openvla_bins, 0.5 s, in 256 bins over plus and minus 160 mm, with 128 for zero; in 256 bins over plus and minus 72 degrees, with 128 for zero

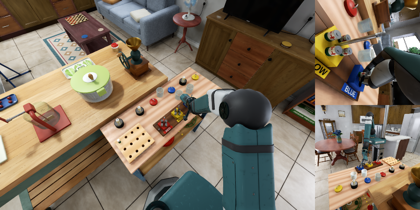R 204 -16 898, 39 22 89, -54 -73 42, 3, tips 16 33 124, 16 58 126, 7 45 63. Base. Head 50 57. Camera 805, 0 -54 -84

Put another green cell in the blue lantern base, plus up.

128 122 118 128 128 128 27 128 123 129 127 136 129 128 128 130 128 128 128 128 128
